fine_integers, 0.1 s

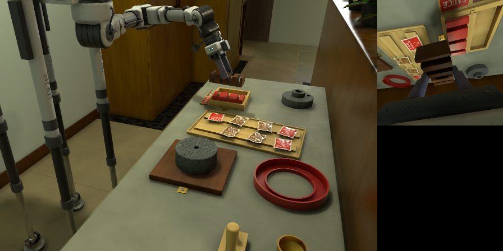R 665 186 154, 49 -7 -87, 0 100 -8, 57. Base. Camera 908 -909 522, -30 83 -47, 94 34 2
66462,18636,15365,-229,26313,-1108,5713,0,0,0

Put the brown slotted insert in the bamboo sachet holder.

66201,24290,15269,-365,26378,-1145,4720,-6,-7,1
